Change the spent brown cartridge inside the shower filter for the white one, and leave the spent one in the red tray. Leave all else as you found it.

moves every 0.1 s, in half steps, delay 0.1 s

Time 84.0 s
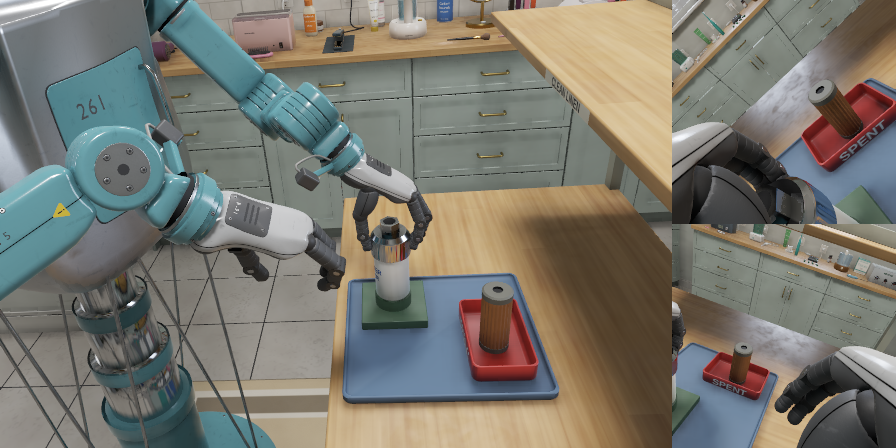C531 R477590369507591540599500484055t515512624i521582625m504582625e392564311 L508614418500600500400500501050t516487625i521422625m504422625e461583487

L498500500500534500500
L498500500500548500500
L498500500500554500500
L498500500500556500500
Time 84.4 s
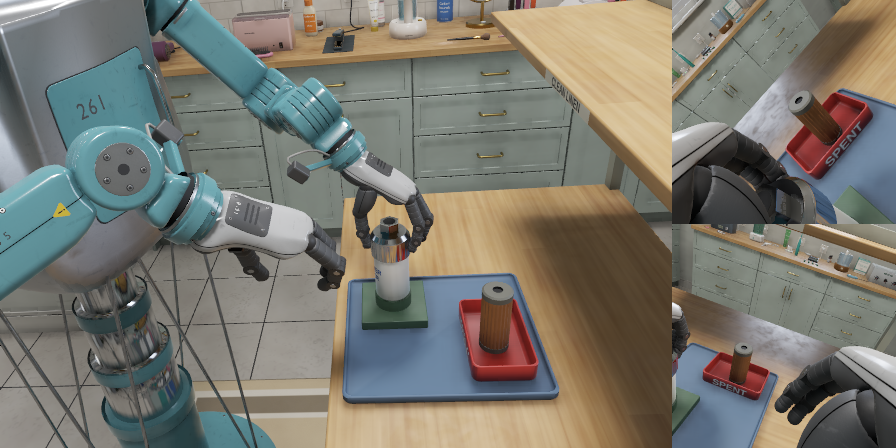C531 R477590369507591540599500484055t515512624i521582625m504582625e392564311 L507614418500600500403500526050t515487625i521422625m504422625e462582492

L498500500500554500500
L500500500500534500500
L500500500498514502500
hold
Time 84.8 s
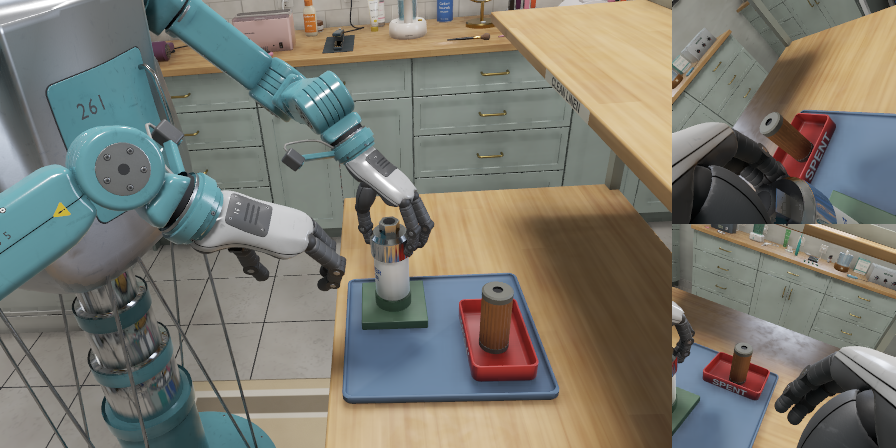C531 R477590369507591540599500484055t515512624i521582625m504582625e392564311 L507614418500600500416500554050t515487625i521422625m504422625e464579500

L500500502500500500500
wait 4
L498500500
hold
hold
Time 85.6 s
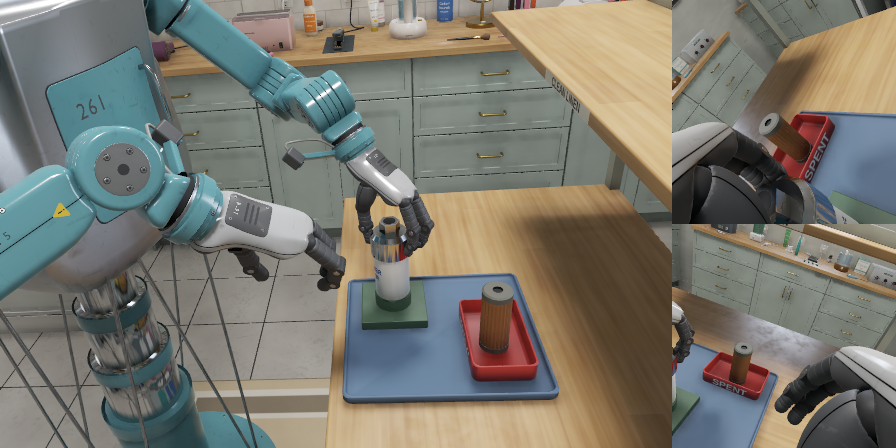C531 R477590369507591540599500484055t515512624i521582625m504582625e392564311 L507614418500600500416500554050t515487625i521422625m504422625e464579501

L498500500500516500500
L498500502500534500500
L498500502500548500500e519472530
L498500502500554500500
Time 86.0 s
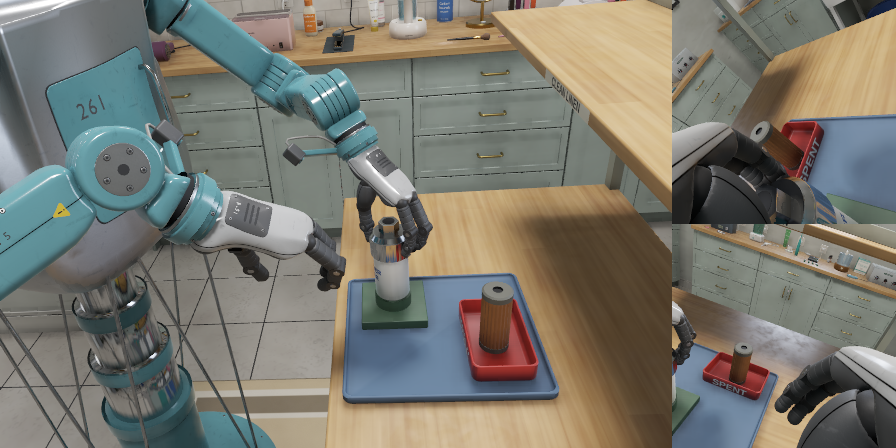C531 R477590369507591540599500484055t515512624i521582625m504582625e392564311 L507614418500600500425501567050t515487625i521422625m504422625e465578503

L500500502500558500500
L498500502500560502500t499468493i500520496
L498500502500560502500
L498500502500556500500
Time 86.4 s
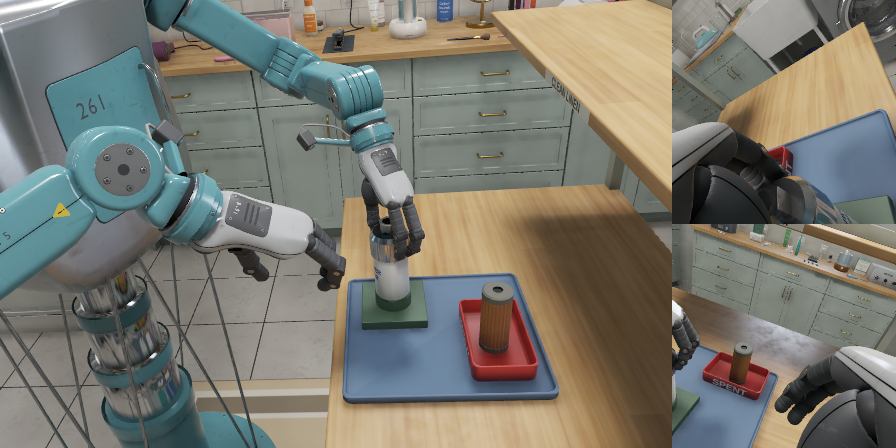C531 R477590369507591540599500484055t515512624i521582625m504582625e392564312 L507614418500600500458500591050t517487625i521422625m504423625e470572507

L498500502500544500500
L500500500500480500500
Lt493469492i500521495
hold
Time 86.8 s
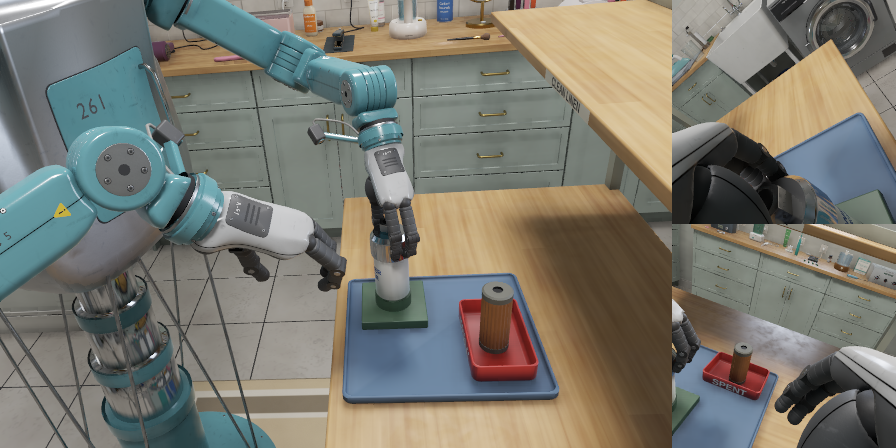C531 R477590369507591540599500484055t515512624i521582625m504582625e392564312 L507614418500600499465500594050t516487625i521422625m504422625e472569507

hold
hold
L500498500502508500500
L500498498502514500500
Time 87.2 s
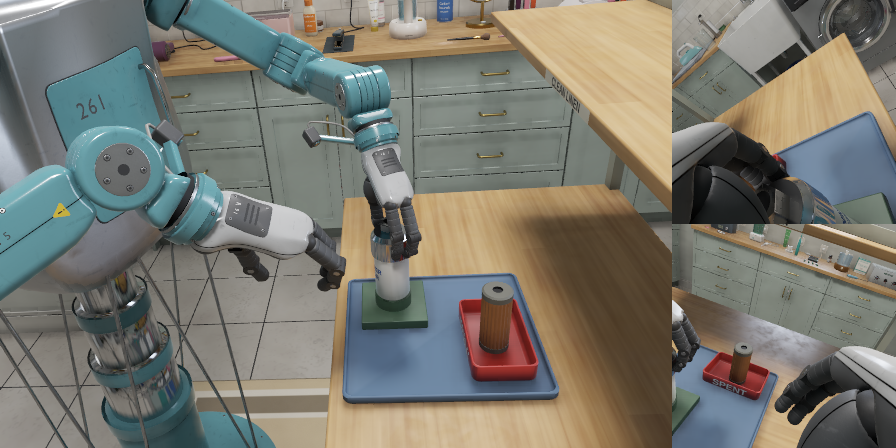C531 R477590369507591540599500484055t515512624i521582625m504582625e392564312 L507614418500600499463501593050t514487624i521422625m504422625e471570508

L500500498500516500500
L498498500500516500500
L498498500500518500500
L498498500500518500500
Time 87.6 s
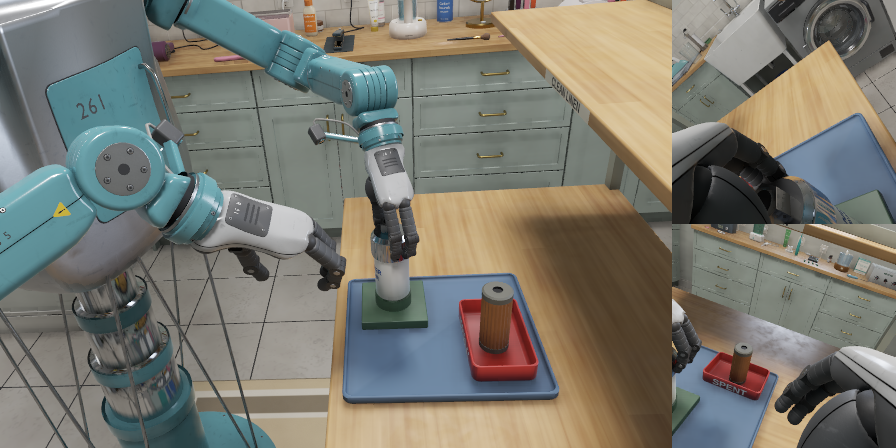C531 R477590369507591540599500484055t515512624i521582625m504582625e392564312 L507614418500600500473500596050t517487624i520422625m503423625e472569507

L498498500500514500500
L496500500500510500500t493469493i501521496
L498500500500498500500
hold
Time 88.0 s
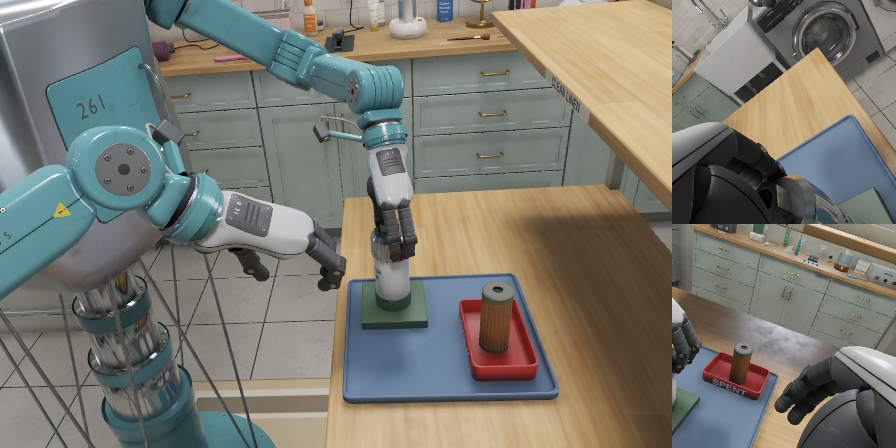C531 R477590369507591540599500484055t515512624i521582625m504582625e392564312 L507614418500600500477500597050t519487624i520422625m503423625e473568507

Lt491469493
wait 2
Lt495484498i500511499m501506499
Lt501500500i500500501m500501500
Lt500501500i500499500m500499500
Lt500501500i500498500m500498500
Lt499501500m500498500
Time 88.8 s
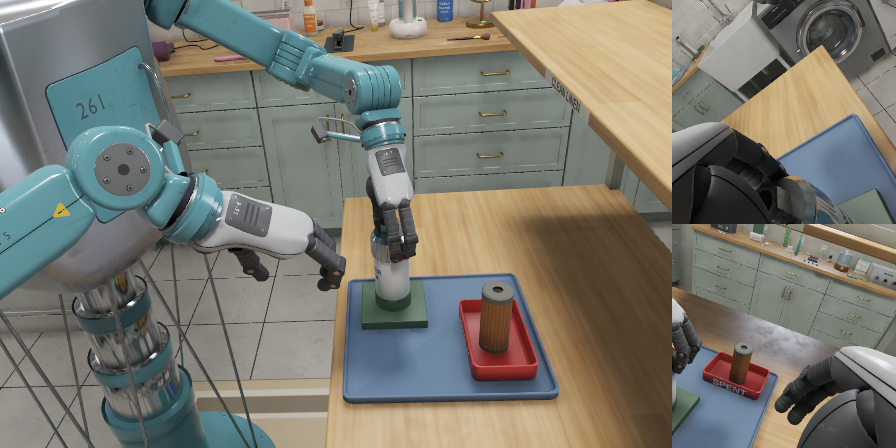C531 R477590369507591540599500484055t515512624i521582625m504582625e392564312 L507614418500600500476500597053t519489624i521420626m503422626e473568507

L500500500500500500500t500502500i500498500m500497500
Lt498507500i500492500m501491500
Lt497505500
Lt497503500i500495500m501494500
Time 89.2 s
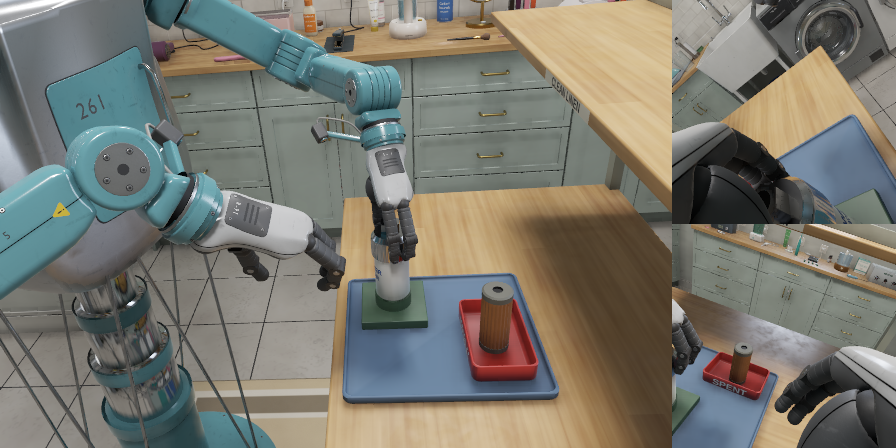C531 R477590369507591540599500484055t515512624i521582625m504582625e392564312 L507614418500600500477500597059t519491624i521417626m503418626e472568507

Lm500499500
L502488500t499504500i500496500m500496500
L500466502
L500444504498498498500
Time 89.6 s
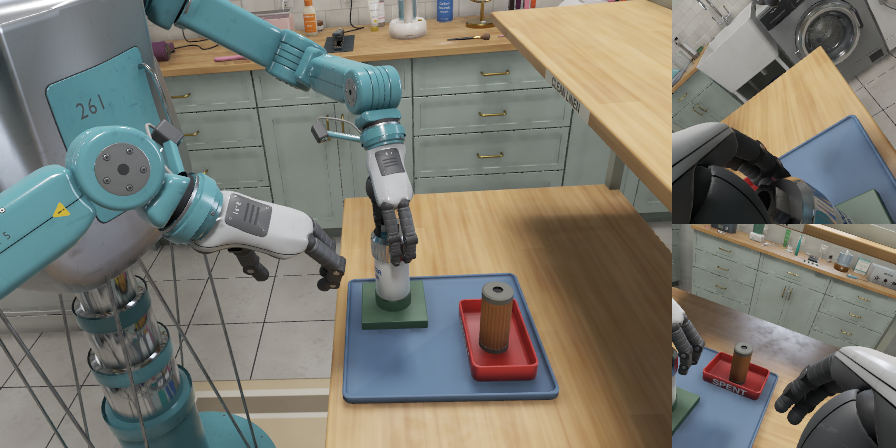C531 R477590369507591540599500484055t515512624i521582625m504582625e392564312 L507613418500600500477500597071t516496625i521410626m504411626e473567507

L498428508496494498500
L496432516492486496500
L491456528490476494500
L487476536486470492500
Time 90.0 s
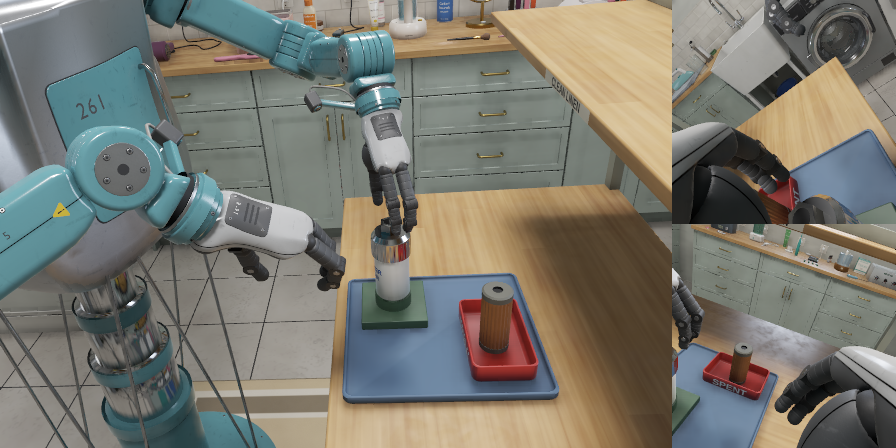C531 R477590369507591540599500484055t515512624i521582625m504582625e392564312 L507600420502600497472504596075t515498625i521408626m504409626e474564511

L487484538484470490500
L487484536484470490500
L487484534484468492500
L489482534484468492500
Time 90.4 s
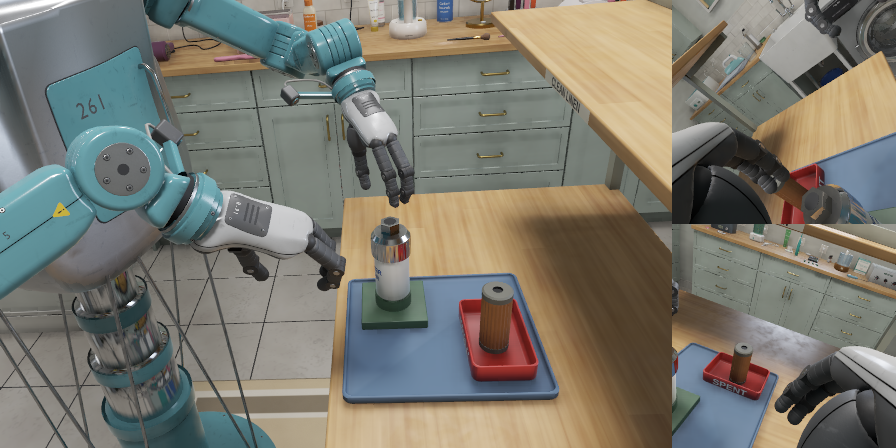C531 R477590369507591540599500484055t515512624i521582625m504582625e392564312 L505596427511599488453516587075t515498625i521408626m504409626e467567522

L489482536486470490500
L487484536486470490500
L487484534486470492500
L489486530486474492500
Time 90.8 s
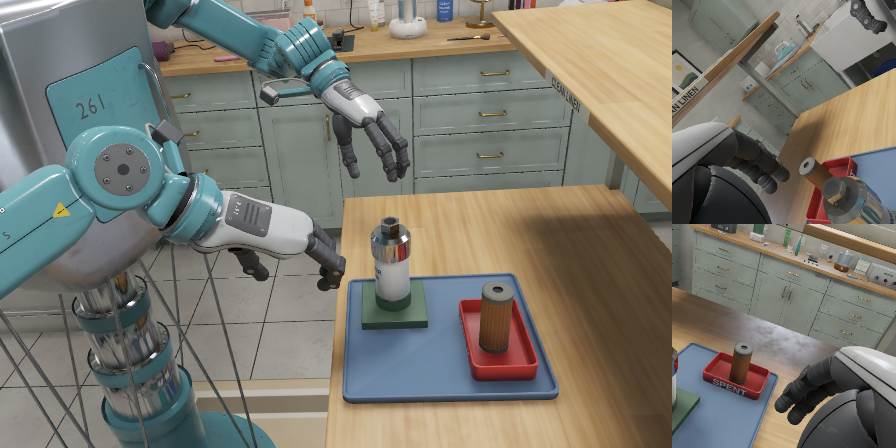C531 R477590369507591540599500484055t515512624i521582625m504582625e392564312 L502592435522595480434530569075t515498625i521408626m504409626e457571531

L492490522490480492500
L496494514494486496500
L498496506
hold
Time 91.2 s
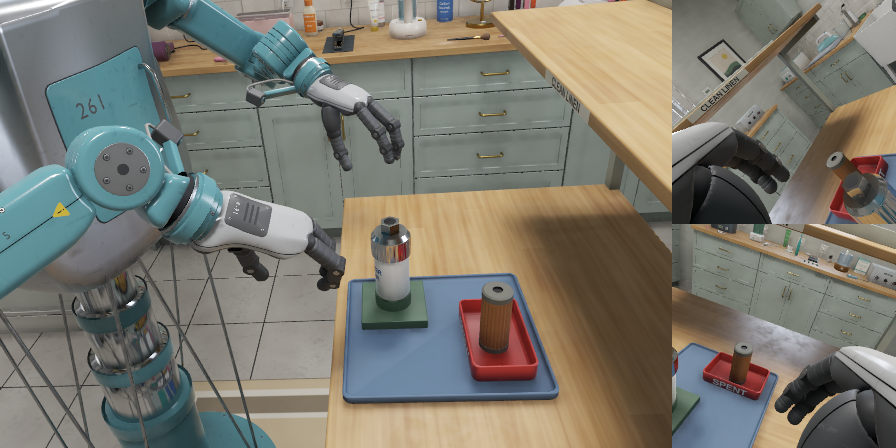C531 R477590369507591540599500484055t515512624i521582625m504582625e392564312 L501589439529593477428537558075t515498625i521408626m504409626e453573533

L500500500
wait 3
L502500500
hold
hold
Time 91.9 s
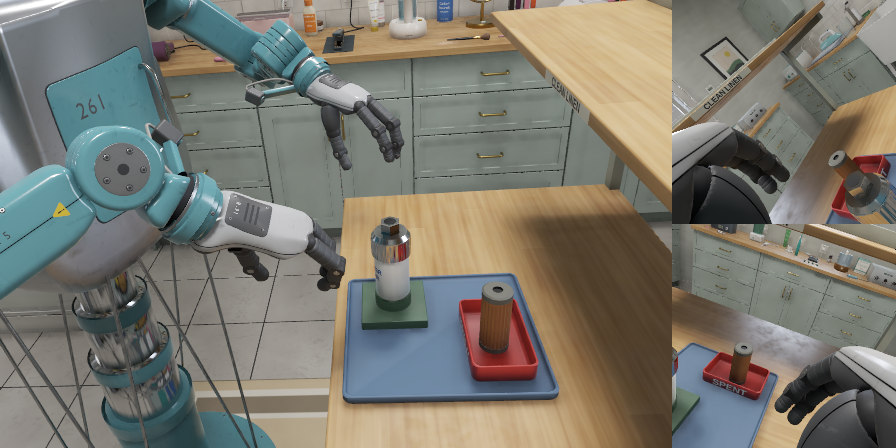C531 R477590369507591540599500484055t515512624i521582625m504582625e392564312 L501589439529593477427537558075t515498625i521408626m504409626e453573533

hold
hold
hold
hold
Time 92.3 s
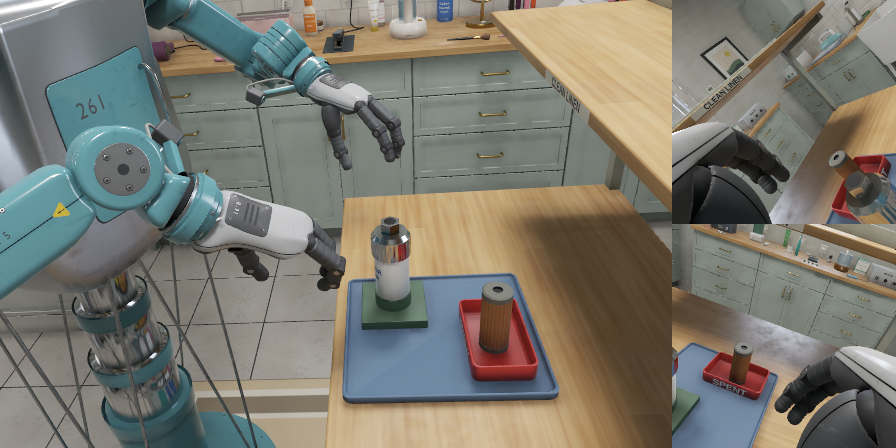C531 R477590369507591540599500484055t515512624i521582625m504582625e392564312 L501589439529593477427537558075t515498625i521408626m504409626e453573533

hold
hold
hold
hold
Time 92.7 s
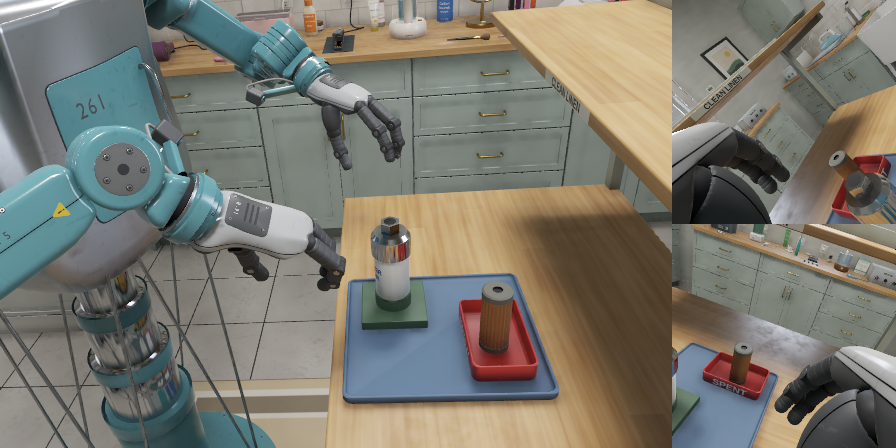C531 R477590369507591540599500484055t515512624i521582625m504582625e392564312 L501589439529593477427537558075t515498625i521408626m504409626e453573533

done
